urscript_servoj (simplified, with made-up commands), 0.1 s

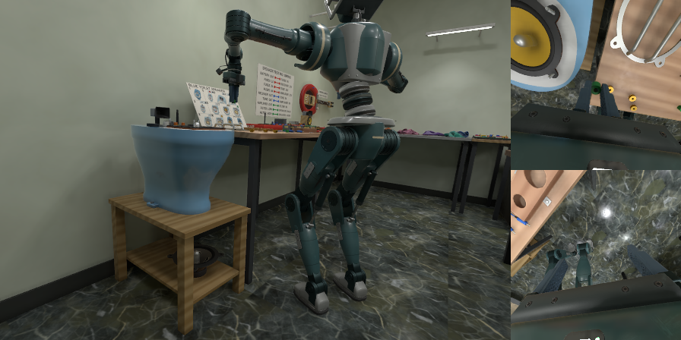R joints 58 66 -38 126 93 -115 55, 346 -298 1023, -1 0 -100, 0 -100 0, 110. L joints 73 98 -77 120 91 -86 51, 312 443 950, 0 0 -100, 48 -88 0, 17. Torso joints 390. Base. Camera -893 878 846, 89 -42 -18, -42 -91 5
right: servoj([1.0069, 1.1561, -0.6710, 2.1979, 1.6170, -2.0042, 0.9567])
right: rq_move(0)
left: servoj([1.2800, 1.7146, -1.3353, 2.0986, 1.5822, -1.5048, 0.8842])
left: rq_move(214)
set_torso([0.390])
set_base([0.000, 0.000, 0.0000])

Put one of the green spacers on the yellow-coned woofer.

right: servoj([1.0063, 1.1560, -0.6716, 2.1983, 1.6157, -2.0039, 0.9566])
left: servoj([1.3679, 1.7809, -1.4290, 1.9755, 1.5854, -1.5028, 0.6923])
left: rq_move(255)
set_base([0.000, 0.000, -0.0002])
